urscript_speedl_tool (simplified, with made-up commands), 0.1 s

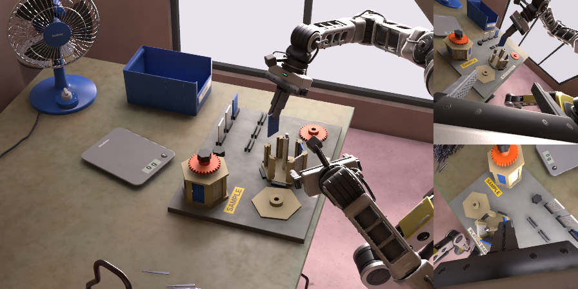R 144 1121 1522, -36 87 -34, -69 0 72, 3. L 218 1020 1185, -7 50 87, 96 -21 20, 110. Base. Camera 2006, 0 63 78, 100 1 0

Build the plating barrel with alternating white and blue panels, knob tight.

right: speedl(in_tool([-0.028, -0.011, 0.041, -0.02, 0.06, 0.13]), a=5)
right: rq_move(255)
left: speedl(in_tool([0.000, 0.000, 0.000, 0.00, 0.00, 0.00]), a=5)
left: rq_move(0)
set_base([0.000, 0.000, 0.00])
